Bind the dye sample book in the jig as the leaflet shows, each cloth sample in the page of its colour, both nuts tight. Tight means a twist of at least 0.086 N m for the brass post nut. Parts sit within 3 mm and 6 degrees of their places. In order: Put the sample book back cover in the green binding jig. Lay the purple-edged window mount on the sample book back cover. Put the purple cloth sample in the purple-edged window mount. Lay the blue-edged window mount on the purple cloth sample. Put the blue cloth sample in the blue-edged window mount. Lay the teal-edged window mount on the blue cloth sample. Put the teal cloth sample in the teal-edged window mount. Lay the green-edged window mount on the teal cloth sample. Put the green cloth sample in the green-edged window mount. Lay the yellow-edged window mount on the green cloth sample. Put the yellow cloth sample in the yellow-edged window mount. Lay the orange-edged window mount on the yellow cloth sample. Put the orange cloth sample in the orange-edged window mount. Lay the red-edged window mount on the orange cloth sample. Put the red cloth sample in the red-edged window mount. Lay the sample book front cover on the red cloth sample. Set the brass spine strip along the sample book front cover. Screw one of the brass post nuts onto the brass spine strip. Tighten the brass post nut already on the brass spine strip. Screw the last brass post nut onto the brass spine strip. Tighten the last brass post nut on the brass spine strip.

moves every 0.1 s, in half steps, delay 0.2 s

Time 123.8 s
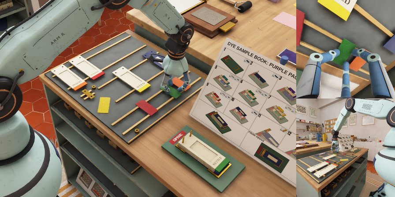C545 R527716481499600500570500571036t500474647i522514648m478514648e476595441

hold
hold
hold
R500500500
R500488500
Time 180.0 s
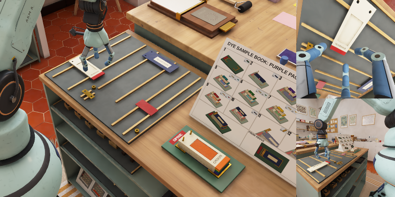C545 R454706508500600499570501572070t500439647i529517647m471517647e438576454

R476524525
R490518511502500500500
R497508504
hold
hold
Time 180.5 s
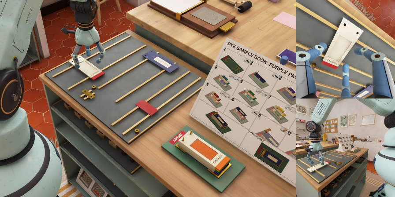C545 R446712516500600500570500571070t500439647i529517647m471517647e433582461

R500508498
R500518498
R500522500
R500522500
R500518500
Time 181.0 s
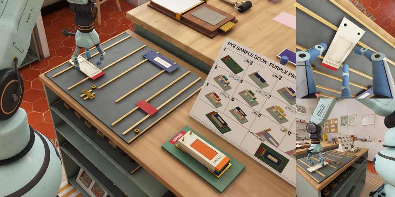C545 R446714516500600500570500571070t500439647i529517647m471517647e434584462

R500512500
R500506500
hold
hold
Rt500511500
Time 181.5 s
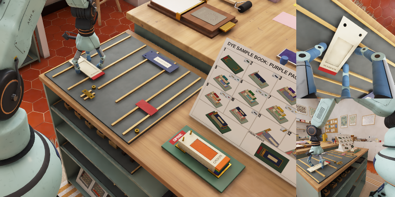C545 R446718516500600500570500571070t500439647i529517647m471517647e434586463

hold
hold
Rt500506500i500499500
Rt500508500i500497500m499498500
Rt500510500i500496500m499497500
Rt500511500i500495500m499495500
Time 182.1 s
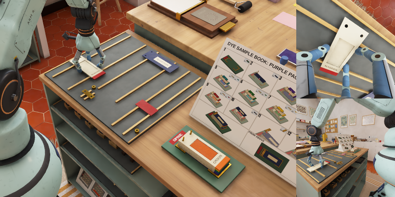C545 R446718516500600500570500571065t500447647i530518647m471518647e434586463

Rt500511499i499493499m499494499
Rt500512499i499491499m499492499
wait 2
R500494500
R500486500
R500474500
R500466500
R500464500
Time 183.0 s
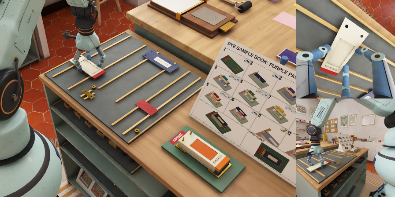C545 R446716516500600500570500571064t500449647i530518647m470518647e434585463

R500468500
R500482500
R500494500
hold
hold
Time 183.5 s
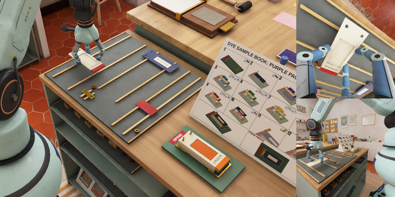C545 R446708516500600500570500571064t500449647i530518647m470518647e433580459

R514498486
R531496468
R548496449
R562494437
R572492430
R574492425
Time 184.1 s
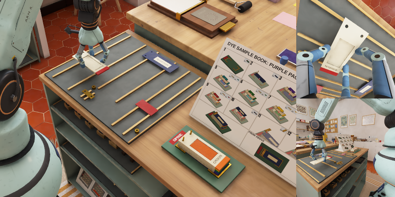C545 R452708509500600500570500571064t500449647i530518647m470518647e437577456

R575494423
R575494423
R574494425
R574492425
R574492425
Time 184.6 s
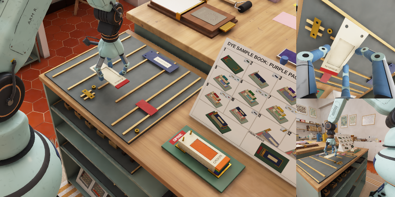C545 R472706489500600501570500572064t500449647i529518647m470518647e447572445

R575492423
R574492425
R576494425
R576494425
R575492423
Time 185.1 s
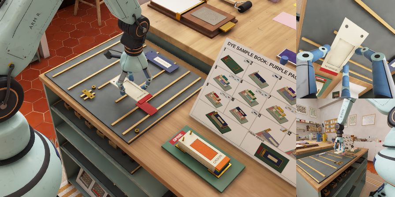C545 R493704467499600501570500572064t500449647i529518647m470518647e457569433

R575492423
R575494423
R575494423
R575496423500500498500
R576496425
